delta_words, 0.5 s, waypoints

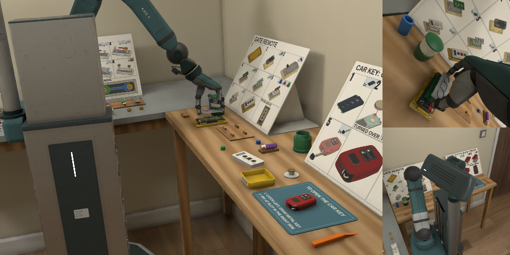R 39 466 1544, -1 99 -17, 96 5 27, 46, tips 15 4 124, 15 88 125, 7 44 67. Base. Camera 514, -2 32 95, 100 7 0

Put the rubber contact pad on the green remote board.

R left 1 down 9 near 1 tipaway 0 close 15t500506500i500494500m500500501 B500500500
